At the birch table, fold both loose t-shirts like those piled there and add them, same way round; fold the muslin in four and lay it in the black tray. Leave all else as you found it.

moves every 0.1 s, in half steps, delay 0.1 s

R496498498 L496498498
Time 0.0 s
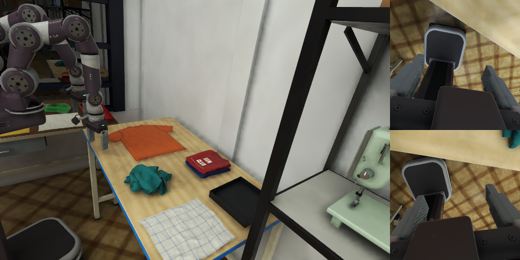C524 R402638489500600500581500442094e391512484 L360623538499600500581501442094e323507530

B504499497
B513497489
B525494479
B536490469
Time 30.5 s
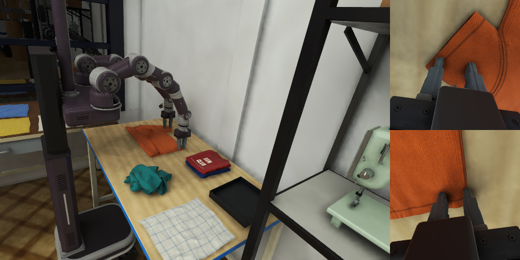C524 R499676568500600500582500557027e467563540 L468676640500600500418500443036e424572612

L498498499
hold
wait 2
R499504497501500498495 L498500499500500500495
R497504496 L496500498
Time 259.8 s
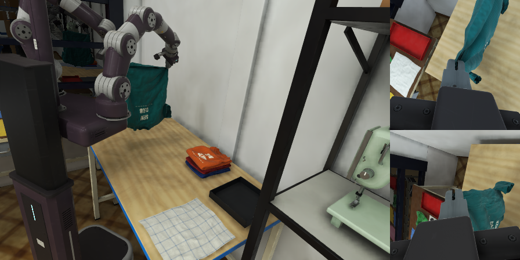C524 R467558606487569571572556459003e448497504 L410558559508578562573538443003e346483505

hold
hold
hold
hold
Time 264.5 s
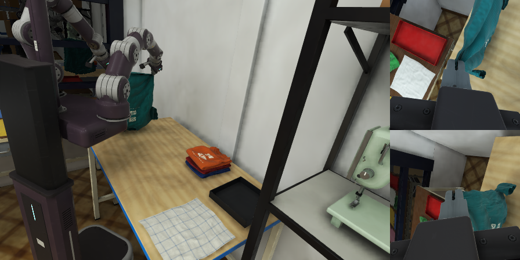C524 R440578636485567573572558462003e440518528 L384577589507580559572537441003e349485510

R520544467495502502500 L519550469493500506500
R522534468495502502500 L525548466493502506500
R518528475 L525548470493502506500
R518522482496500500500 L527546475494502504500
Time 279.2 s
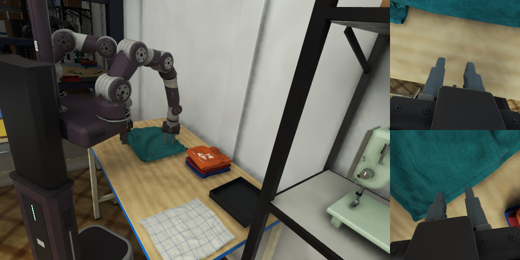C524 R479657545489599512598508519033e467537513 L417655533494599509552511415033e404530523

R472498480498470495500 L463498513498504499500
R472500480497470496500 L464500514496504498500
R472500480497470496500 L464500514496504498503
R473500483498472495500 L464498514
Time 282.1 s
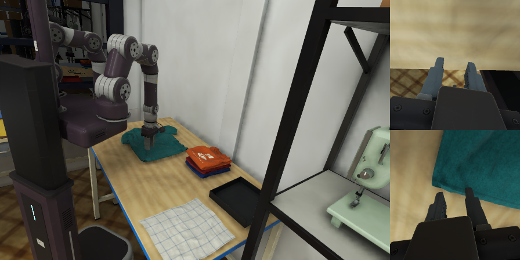C524 R455658529500600500543500590033e451532516 L386655546500600500542500409036e379529539

B502508486
L498498499 B504517473
B507525459
B509532447
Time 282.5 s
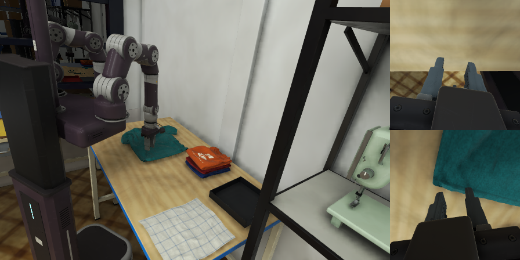C524 R456658528499600500547500588033e450532515 L387655548500600501538501408036e379529542

B511537438
B512540432
B513542430
B513542430
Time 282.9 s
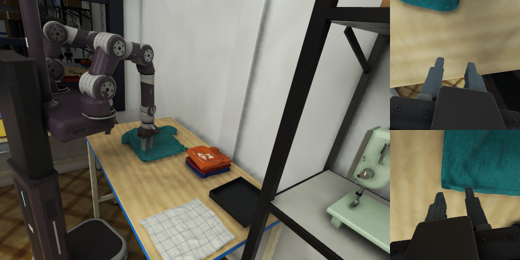C524 R452658525500600500562500578033e445532513 L389655558500600500521500402036e381529552

B513539433
B511535439
B509530449
B507524461
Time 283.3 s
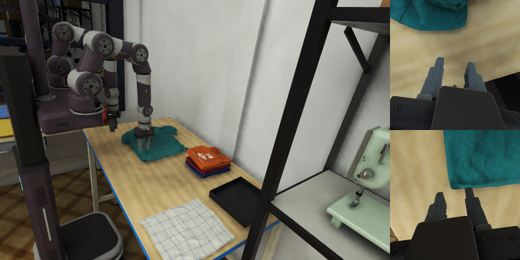C524 R449658522500600500577500564033e439532512 L394655567500600500500500400036e385529564

B504516473
R500498496 B502507487
hold
hold
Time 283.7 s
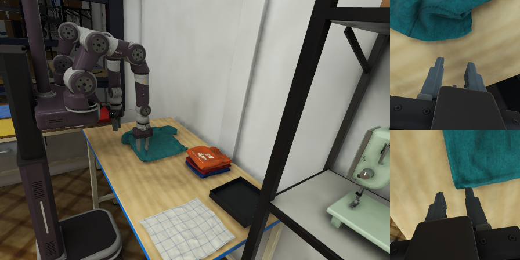C524 R447658522500600500582500557033e437532512 L396655571500600500491500400036e387528568

hold
hold
hold
R498498504 L500500500500506500500
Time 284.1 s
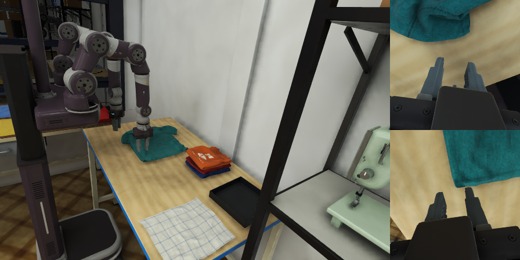C524 R448658521500600500582500557033e437532512 L397655571500600500491500400036e387528568

R498500504 L506502496500514500500
R500504504 L511506496500520500500
R501510507 L513510495500526500500
R501514507 L515516496500528500500
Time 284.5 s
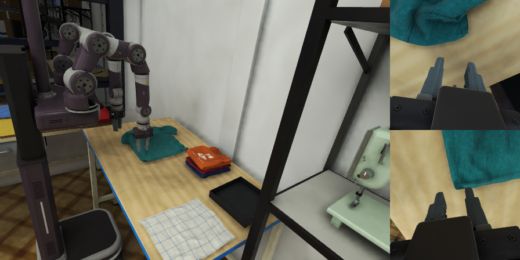C524 R448658522500600500582500557033e437533513 L398656570500600500482500402036e389529568

R499516506500500500497 L512520497500528500500
R497520505500500500497 L510524498500530500500
R498522504 L510528498501530498500
R499524502 L510528498501528498500
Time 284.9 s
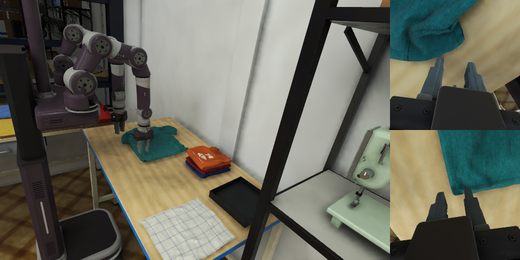C524 R448662524500600500582500557030e438537515 L401661570500600500460500408036e393534568

R497528501 L510530498500526500500
R498534499 L507538499500520500500
R500538500499500497500 L507542499500514500500
R500532500 L504538500500508500500
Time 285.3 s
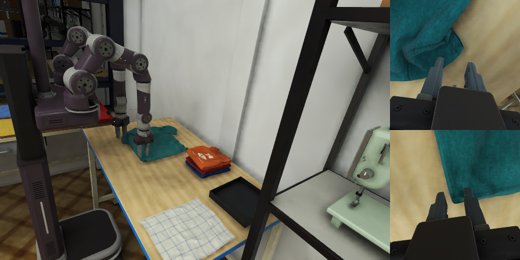C524 R448669524499600500582500557030e440543516 L404669570500600500443500418036e395542568

R498524499 L502528501501504498500
Re494516495 L498514499501502498500
R496502498
hold
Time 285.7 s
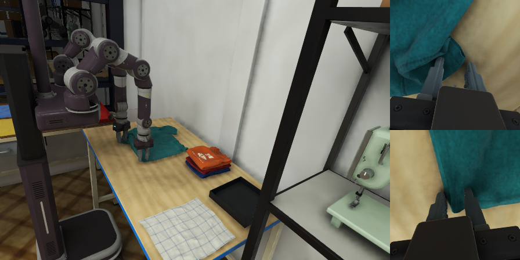C524 R448675524500600500582500557030e440549517 L404676570500600500440500420036e396549568

hold
R500498500500500500500
hold
hold
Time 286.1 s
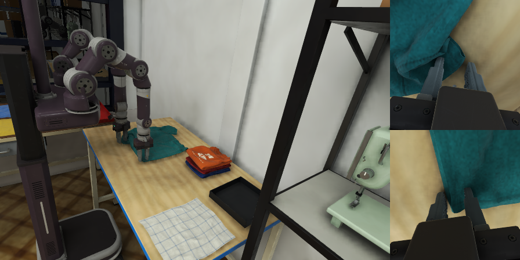C524 R448675524500600500582500557030e439549516 L404675570500600500440500420036e396549568

L501498498
hold
hold
hold
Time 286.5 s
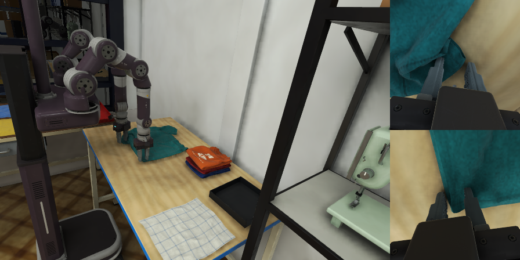C524 R448675524500600500582500557030e439549516 L405675569500600500440500420036e396548568

R498502499 L498504499
R498506499 L496506498
R498506499 L498506499
R498504499 L500504500
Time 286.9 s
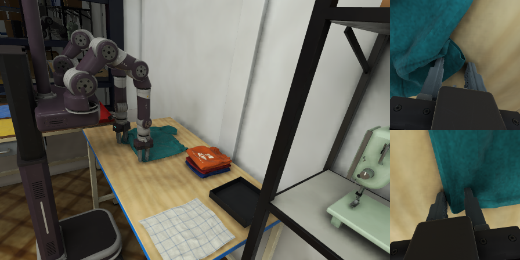C524 R449676524500600500582500557030e440550516 L405676569500600500440500420036e396549568

hold
hold
hold
R498504499500500500494 L498504499500500500493
R499504502 L499504502
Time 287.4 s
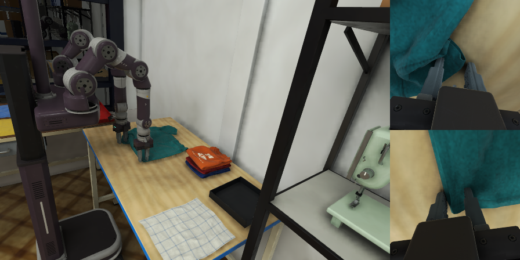C524 R448676524501600500582499557030e439550516 L405676569500600500440500420035e396550567

R501504503499500502490 L500504504497500501492
R504504502 L502504505
R504504502500500500490 L500504504500500500496
R505504504 L502504505
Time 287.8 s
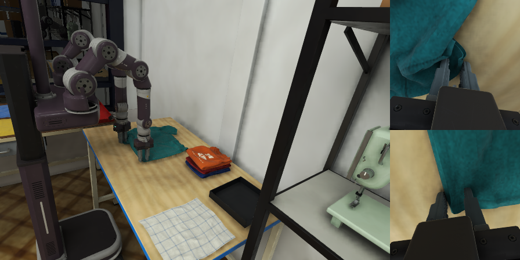C524 R449676524500600500582500557030e440550517 L405676570500600500440500420020e397550569

R502504501499500502490 L502504505499500502494
R503504504 L502504505
R501504503499500502497 L502504505500500500497
R503504504 L502504505
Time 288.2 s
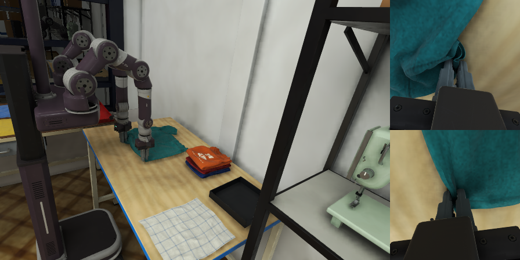C524 R450676525500600500582499557009e441550517 L406676571500600500440500420010e398550569

R504504502 L502504505500500500495
hold
L501504503
R499504502
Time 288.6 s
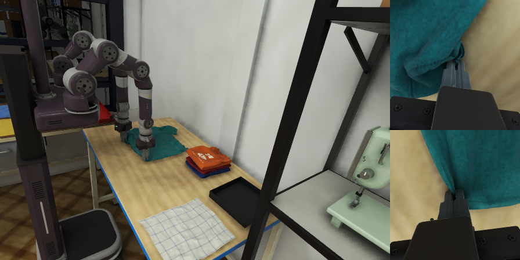C524 R451676526500600500582500557005e441550517 L406676572500600500440500420002e398550570

hold
hold
hold
hold
hold
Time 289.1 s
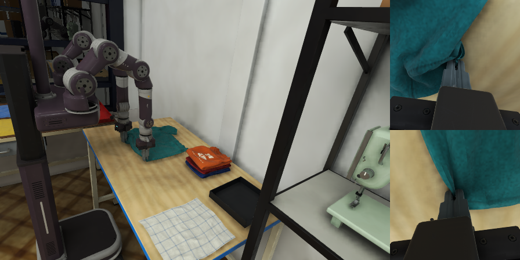C524 R451676526500600500582500557005e441550517 L407676572500600500440500420002e398550570

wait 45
L496494500500506500500
L487484498500512500500
L479478497500516500500
L473474496500520500500
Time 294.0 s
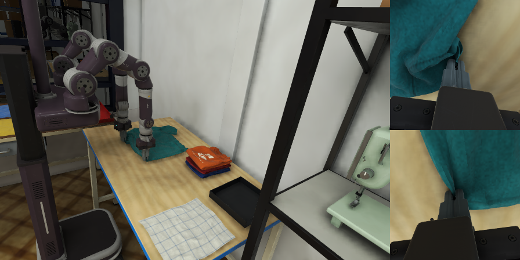C524 R451676526500600500582500557005e441550517 L405674572500600500435500424002e397548570

L470476497500524500500
L469482496500528500500
L464486496500528500500
L463488498500526500500
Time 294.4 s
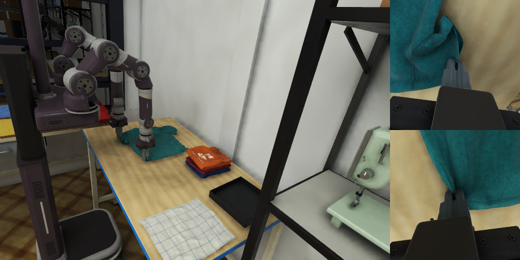C524 R451676526500600500582500557005e441550517 L398669571500600500421500438002e390543569

L465490499502524501500
L472494498501520503500
L483498499
L494500499500502500500
